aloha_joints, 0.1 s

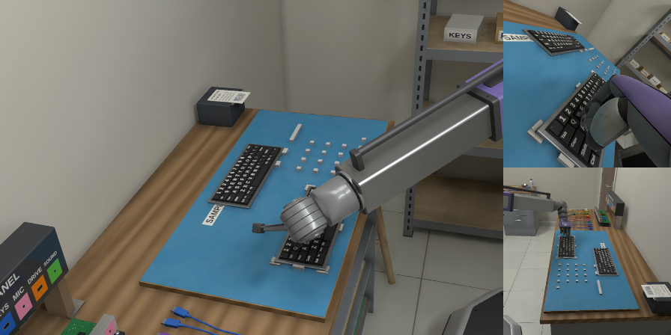R joints -26 75 271 -41 -103 127, 705 166 42, 2 -21 -98, -16 -97 21, 0, tips 22 45 80, 18 50 119, 6 36 87, -8 31 78, -19 32 71. Torso joints 706. Base. Camera 735 1167 872, 5 -84 -54, -100 -1 -8
[-0.453, 1.313, 0.271, -0.718, -1.791, 2.212, 0.00, 0.022, 0.045, 0.080, 0.018, 0.050, 0.119, 0.006, 0.036, 0.087, -0.008, 0.031, 0.078, -0.019, 0.032, 0.071, 0.706, 0.000, 0.000, 0.000]

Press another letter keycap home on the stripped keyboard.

[-0.451, 1.295, 0.274, -0.716, -1.777, 2.222, 0.00, 0.022, 0.046, 0.081, 0.017, 0.050, 0.119, 0.006, 0.036, 0.087, -0.008, 0.031, 0.078, -0.019, 0.032, 0.071, 0.706, 0.000, 0.000, 0.000]
